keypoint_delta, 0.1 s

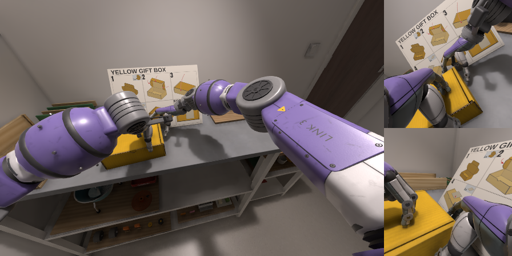R -159 369 463, -40 85 -34, -83 -18 53, 80, tips 15 -1 125, 23 94 125, 6 94 125, -10 40 66. L -159 329 346, -2 100 6, 34 6 -94, 60, tips 15 -8 124, 24 -82 125, 6 -84 126, -10 -40 66. Base. Head -17 38. Camera 1272, 0 62 79, 100 0 0

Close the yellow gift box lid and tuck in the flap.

R500500500496500503504501498t500500500i500500500m500500500r500500500 L499506500501498502504501493t500500500i500500500m500504500r500500499 B500500500 E501500
